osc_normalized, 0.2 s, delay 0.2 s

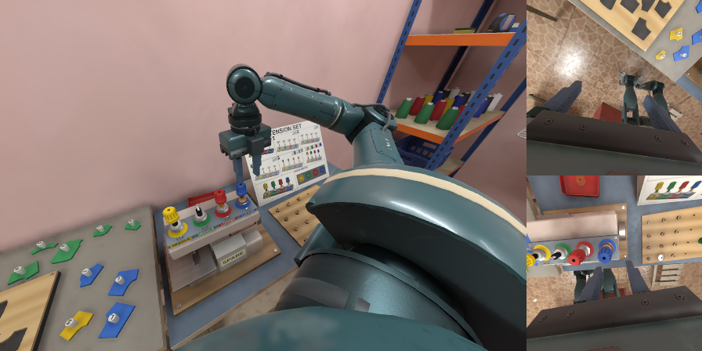R 342 -325 1070, 0 1 -100, -21 -98 -1, 41. L 323 329 1112, 0 0 -100, 0 -100 0, 110. Base. Head -51 37. Camera 84 -68 1340, 50 -62 -60, -78 -63 0

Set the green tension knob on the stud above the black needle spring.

[-0.133, -0.286, -0.112, 0.008, -0.005, 0.081, 0.26, 0.000, 0.000, 0.000, 0.000, 0.000, 0.000, -1.00, 0.000, 0.000, 0.000, 0.000, 0.000]
